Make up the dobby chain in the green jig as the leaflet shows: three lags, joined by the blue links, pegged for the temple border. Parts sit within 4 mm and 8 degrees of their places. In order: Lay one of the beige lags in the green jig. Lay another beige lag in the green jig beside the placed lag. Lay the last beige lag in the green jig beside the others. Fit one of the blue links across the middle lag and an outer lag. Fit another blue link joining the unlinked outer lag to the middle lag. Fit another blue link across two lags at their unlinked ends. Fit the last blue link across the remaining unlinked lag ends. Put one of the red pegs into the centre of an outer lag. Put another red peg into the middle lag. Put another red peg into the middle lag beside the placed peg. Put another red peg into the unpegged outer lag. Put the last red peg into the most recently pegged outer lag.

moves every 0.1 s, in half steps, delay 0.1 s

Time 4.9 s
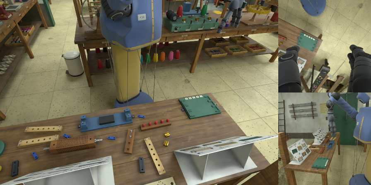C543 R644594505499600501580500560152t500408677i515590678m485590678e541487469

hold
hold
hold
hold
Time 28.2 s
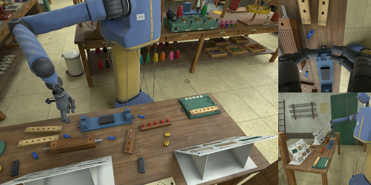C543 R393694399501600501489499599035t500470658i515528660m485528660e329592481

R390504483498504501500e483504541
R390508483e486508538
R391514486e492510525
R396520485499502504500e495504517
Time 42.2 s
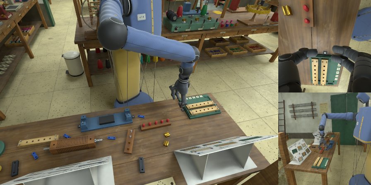C543 R564693430500600500477500597039t500468659i515530660m485530661e471563399

R393500474e385502499
R392494471e382500504
R392496471e383504508
R391500473e381506514
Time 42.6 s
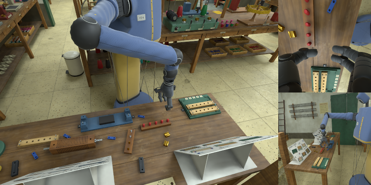C543 R542693424501600500477500597039t500468659i515530660m485530661e446563399

R392498471e379504520
R394498472e382504525
R394496472499502502500e384504530
R391498473e385510536
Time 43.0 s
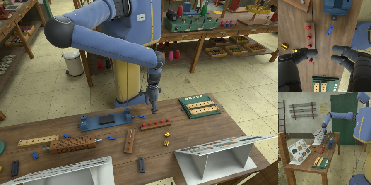C543 R518693417501600500477500597039t500468659i515530660m485530661e421563403

R391500473e385514542
R390498471e385516549
R390496471e383516554
R392496471e388516558
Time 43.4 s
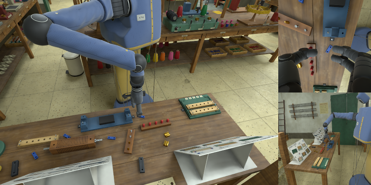C543 R495694411500600500478500598039t500468659i515530660m485530661e396565412

R393498474e400518559
R393498474
R391498473
R392498471
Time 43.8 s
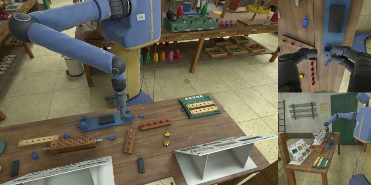C543 R472694404500600500478500597039t500468659i515530660m485530661e374569425

R392498471
R392496471499502502500
R392496471
R391498473
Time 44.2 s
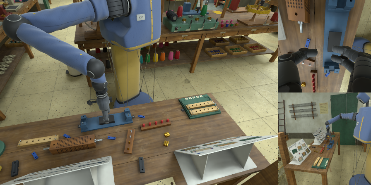C543 R449694398501600500478500598039t500468659i515530660m485530661e356575440

R391498473
R391496473e454526563
R392496471e456528562
R392498471
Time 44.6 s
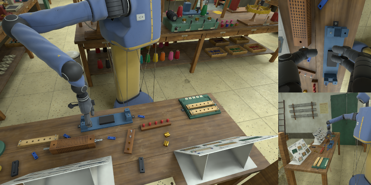C543 R426694392501600501478499598039t500468659i515530660m485530661e343580455

R395498474
R393500474
R394498472e478516539
R393500474499502502500e481516536
